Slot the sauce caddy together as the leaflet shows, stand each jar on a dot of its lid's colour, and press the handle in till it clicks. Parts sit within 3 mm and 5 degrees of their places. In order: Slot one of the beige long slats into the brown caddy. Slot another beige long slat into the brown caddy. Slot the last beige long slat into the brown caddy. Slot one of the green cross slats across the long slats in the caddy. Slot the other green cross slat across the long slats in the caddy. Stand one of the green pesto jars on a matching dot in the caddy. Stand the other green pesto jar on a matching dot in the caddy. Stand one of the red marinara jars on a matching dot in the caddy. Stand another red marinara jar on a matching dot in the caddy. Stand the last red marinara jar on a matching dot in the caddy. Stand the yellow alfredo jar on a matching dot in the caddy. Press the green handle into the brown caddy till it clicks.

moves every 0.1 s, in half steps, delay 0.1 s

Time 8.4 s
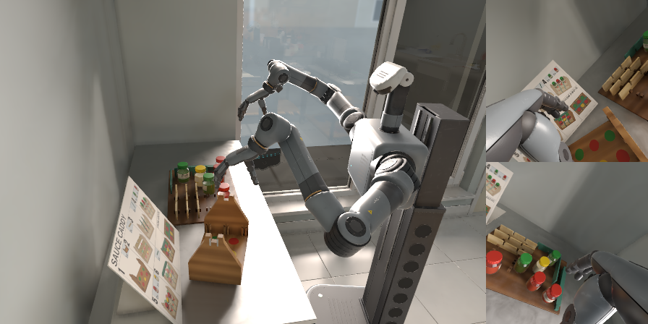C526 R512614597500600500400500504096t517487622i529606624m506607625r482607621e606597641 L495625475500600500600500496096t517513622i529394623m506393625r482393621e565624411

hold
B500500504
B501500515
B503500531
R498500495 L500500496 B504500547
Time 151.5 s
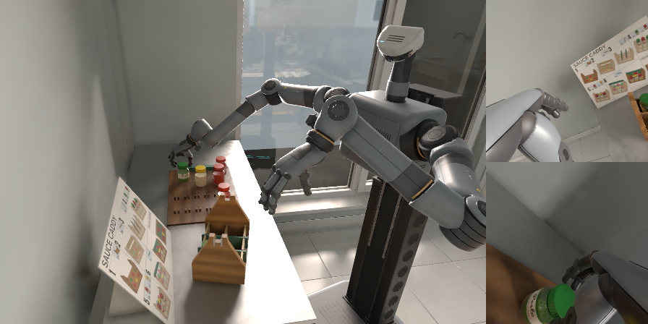C526 R429672593501598521400500507055t517511623i527582625m506583624r487540567e532584598 L526597410500600500590500544096t517513622i529394623m506393625r482393621e618596387

Rt500499500i500495500m500495500
Ri500495500m500495500
Ri500495500m500496500
Ri500501500m500495500
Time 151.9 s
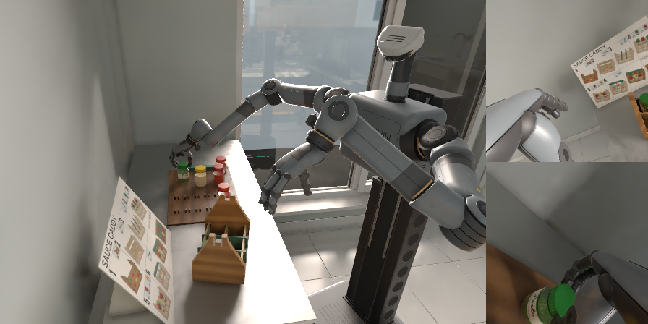C526 R429672593502598521400500507045t517513623i526575625m506575624r487540567e532584598 L526597410500600500590500544096t517513622i529394623m506393625r482393621e618596387

hold
Rt500505500i500497500m500499500
Rt501515499i499492499m500496499r500500498
Rt501523496i499488498m500491497r500500497
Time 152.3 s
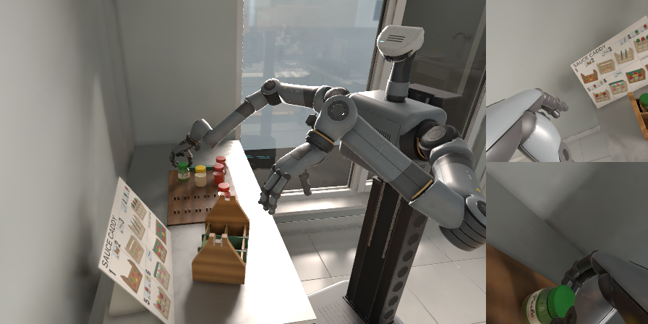C526 R429672593502598521400500507044t517512623i526575625m506572625r487540567e532584598 L526597410500600500590500544096t517513622i529394623m506393625r482393621e618596387

Rt502524495i499488497m500489496r500500497
R500490500t502525495i499486497m500487496r500500497
R500472500t502517497i499489498m500490497r500500497
R499450502t502518497r500500497
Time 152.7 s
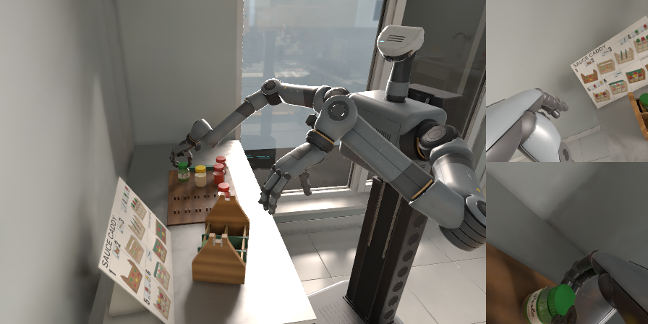C526 R429672593502598521400501507040t516516623i526573625m506572624r487540563e532583599 L526597410500600500590500544096t517513622i529394623m506393625r482393621e618596387

R502432501t502521496i499488498m500489497r500500497
R506420490t502524495i499487497m500488496
R513416473500496500500t502525495r500501498e517454516
R523428449500494500500r500501498
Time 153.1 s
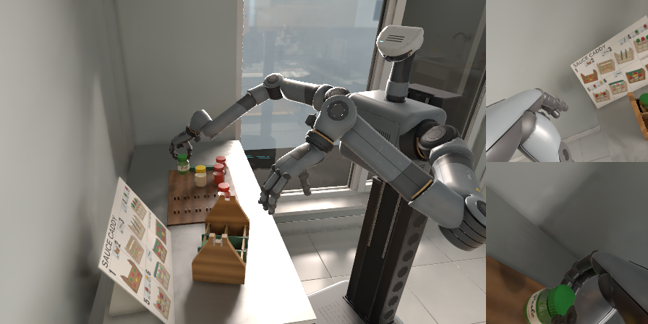C526 R430659593502598521400500507040t517515623i526573625m506572624r487540559e535577602 L526597410500600500590500544096t517513622i529394623m506393625r482393621e618596387

R534448425500492500500
R541462409501488498500
R543466403501488498500r500501499
R544466401498488499500
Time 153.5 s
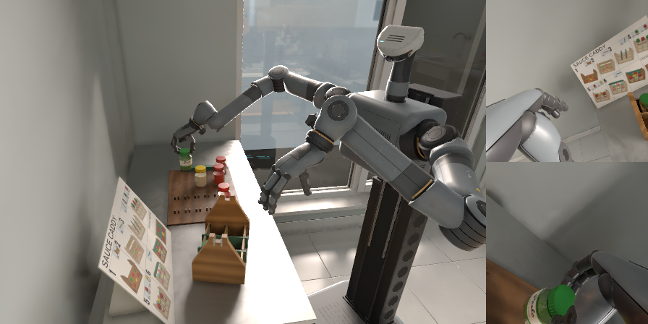C526 R436647578500598521400500501040t517515624i526573625m506571624r487541557e539570605 L526597410500600500590500544096t517513622i529394623m506393625r482393621e618596387

R543466403498488499500
R543466405500488500500
R543466403500488500500e492486488
R543468403501488498500
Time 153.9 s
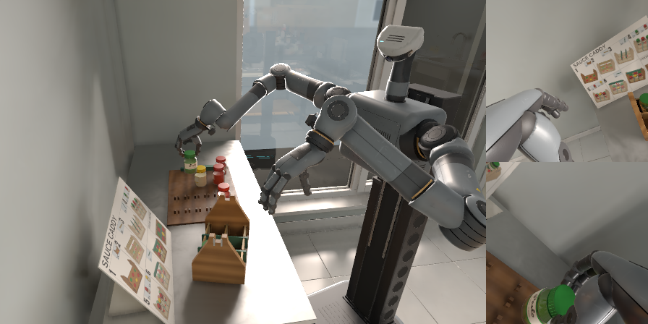C526 R445640557498598521400500492040t517515624i526573625m506571624r487542557e540568605 L526597410500600500590500544096t517513622i529394623m506393625r482393621e618596387

R543466403501488498500
R544468406499488497500
R543466405498488499500
R543468405500488500500
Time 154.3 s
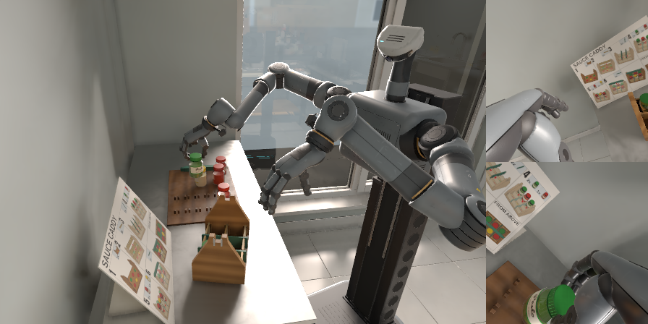C526 R454633537497598521401500483040t517515624i526573625m506571624r487542557e537566601 L526597410500600500590500544096t517513622i529394623m506393625r482393621e618596387

R543466403500488500500e475494466
R545466404500488500500e473490459
R545466404500488500500e472494456
R543466405500488500500e472494452
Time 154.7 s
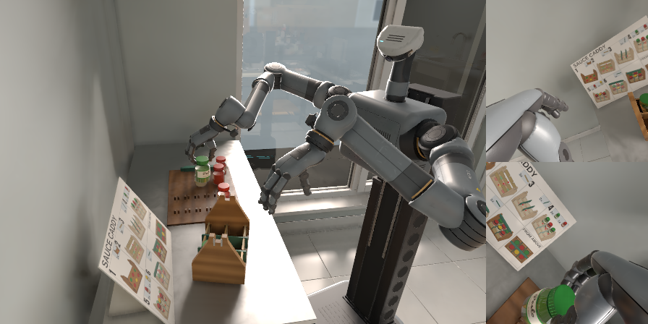C526 R463627516494598520403500474040t517515624i526573625m506571624r487542557e531565594 L526597410500600500590500544096t517513622i529394623m506393625r482393621e618596387

R543468405498488499500e472492446
R542480407498488499500e473498444
R542500411500490500500e474504442
R534530427500492500500
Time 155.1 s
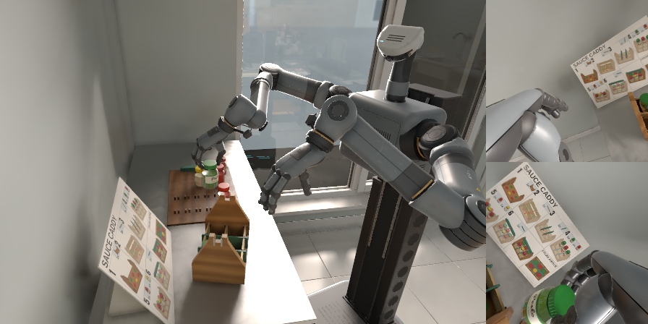C526 R473621495493598519406500466040t517515624i526573625m506571624r487542557e525565583 L526597410500600500590500544096t517513622i529394623m506393625r482393621e618596387

R521562454500494500500
R510584480
R503590497
R499588502e494534489
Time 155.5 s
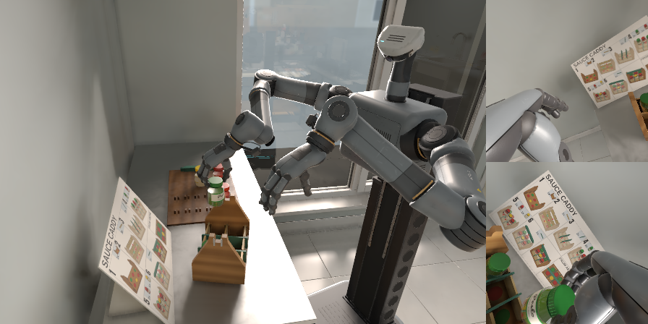C526 R478633484492598520408500462040t517515624i526573625m506571624r487542557e521570574 L526597410500600500590500544096t517513622i529394623m506393625r482393621e618596387

R502584501
R503572499
R502558501
R499536502
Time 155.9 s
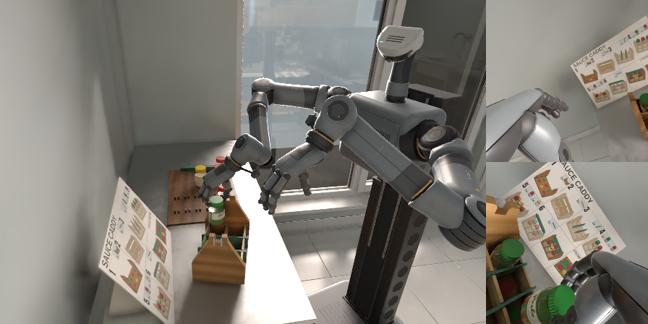C526 R478651484492598519408500462040t517515624i526573625m506571624r487542557e520578572 L526597410500600500590500544096t517513622i529394623m506393625r482393621e618596387

R500514500
hold
hold
hold
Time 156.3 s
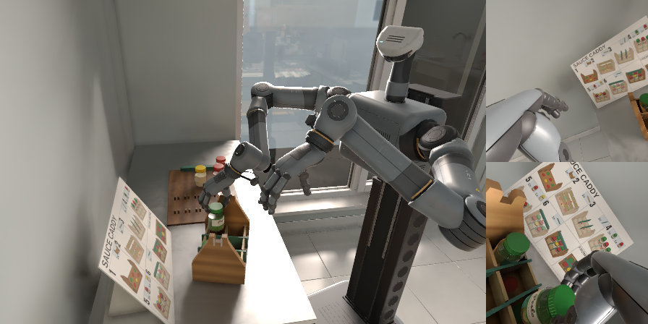C526 R477656484492598519408500462040t517515624i526573625m506571624r487542557e519581571 L525597410500600500590500544096t517513622i529394623m506393625r482393621e618596387

hold
hold
R502496501
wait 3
R500504500498498499500
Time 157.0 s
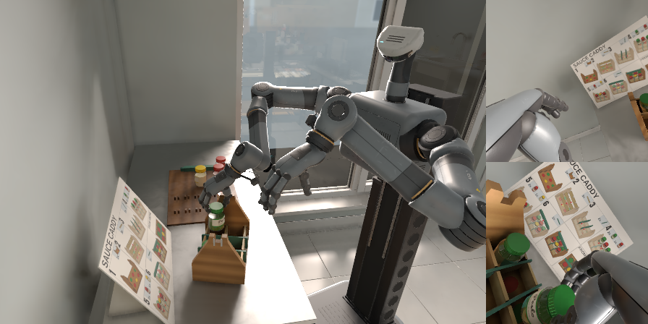C526 R478656484492598519408500462040t517515624i526573625m506571624r487542557e519581571 L526597410500600500590500544096t517513622i529394623m506393625r482393621e618596387

R500510500
R502516501
R502520501
R502526501
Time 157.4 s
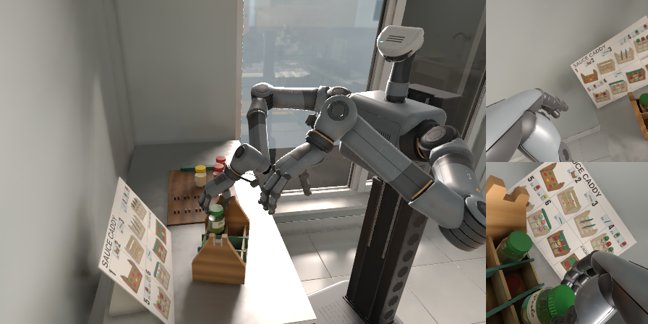C526 R478659484492598518408500461040t517515624i526573625m506571624r487542557e519582572 L526597410500600500590500544096t517513622i529394623m506393625r482393621e618596387

R500532500
R500534500e498514488
R502534501e498512488
R502528501
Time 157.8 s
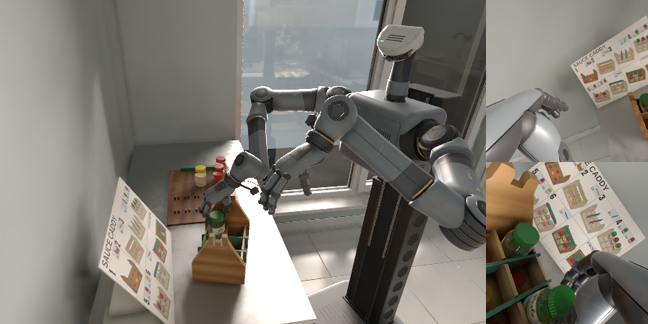C526 R478666484493598518408500461040t517515624i526573625m506571624r487542557e519586570 L525597410500600500590500544096t517513622i529394623m506393625r482393621e618596387

R503522499
R500510500
hold
hold
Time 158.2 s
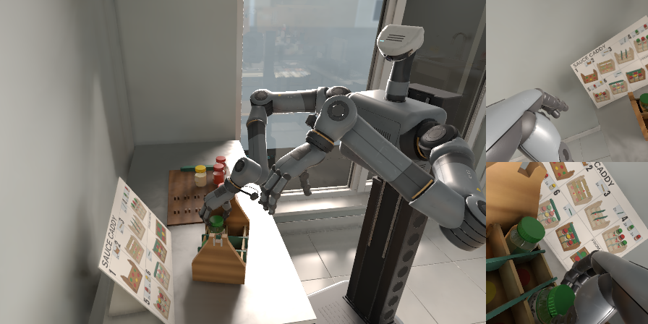C526 R478670484492598518408500461040t517515624i526573625m506571624r487542557e519588569 L526597410500600500590500544096t517513622i529394623m506393625r482393621e618596387

Rt501519497i499490498m500491497r500501500
R500500500t500506499i500497499m500497499r500501500
Rt500499500i500501500m500501500r500499500
Rt500499500i500501500m500501500r500499500
Rt500498500i500502500m500502500
Rt500498500i500502500m500502500
Rt500495500i501507500m500507500r500500502
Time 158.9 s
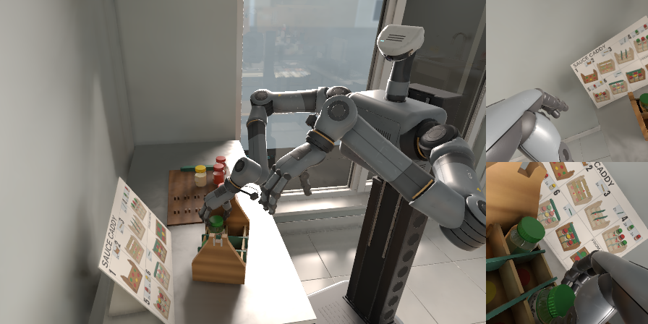C526 R478670484492598518408500461046t516513623i526576625m506574625r487542557e519588569 L526597410500600500590500544096t517513622i529394623m506393625r482393621e618596387

Ri501507500m500509500r500499505
Rt500499500m500507500r500499505
Rm500503500r500499506
R500496500r500499505
